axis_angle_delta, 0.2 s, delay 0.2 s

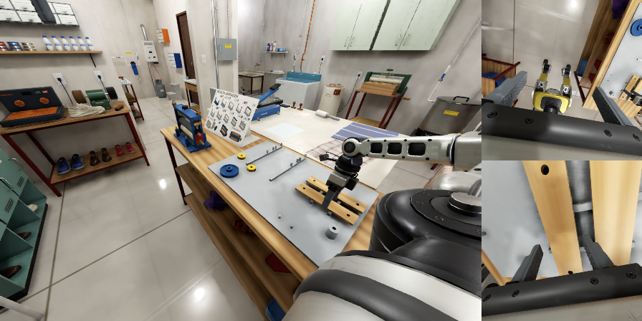R 206 -563 48, -1 19 -98, 1 -98 -19, 67. L 403 15 531, 0 0 -100, 0 -100 0, 110. Base. Head -40 34. Camera 108 -57 496, 63 -53 -56, -64 -77 0

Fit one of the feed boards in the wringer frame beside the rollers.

right position: 0.0 0.0 -1.6; rotation: -0.88 0.17 -0.45 0.1
left position: 0.0 0.0 0.0
base: 0.0 0.0 0.0
